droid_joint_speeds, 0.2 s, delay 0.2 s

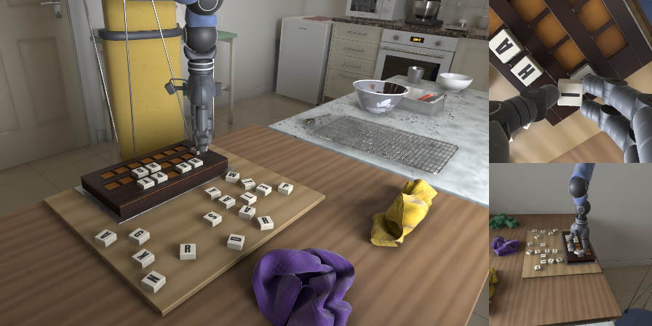R joints 81 37 -116 113 -63 -20 14, 591 -172 86, 1 0 -100, -85 52 -1, 24, tips 0 -24 177, 15 22 179, -15 22 178. Torso joints 885. Base. Camera 1334 -627 475, -69 56 -46, 61 79 4

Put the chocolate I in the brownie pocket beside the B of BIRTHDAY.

[0.11, 0.07, -0.19, 0.09, 0.16, -0.03, -1.18, 0.94, 0.000, 0.000, 0.000, 0.000, 0.000, 0.000, 0.000, 0.000, 0.000, -0.001, 0.000, 0.000, 0.00]
